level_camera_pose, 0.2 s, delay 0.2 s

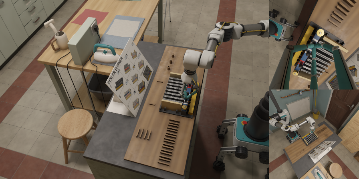R 217 1084 897, 0 100 0, -95 0 31, 0, tips 0 -6 199, 3 3 200, -6 2 200. Base. Camera 1202, -6 74 67, 100 7 0
R554771474500600500405500531000t500500500i500500500m500500500 B500500500

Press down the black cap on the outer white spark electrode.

R554772474t500505499i494497498m506497498
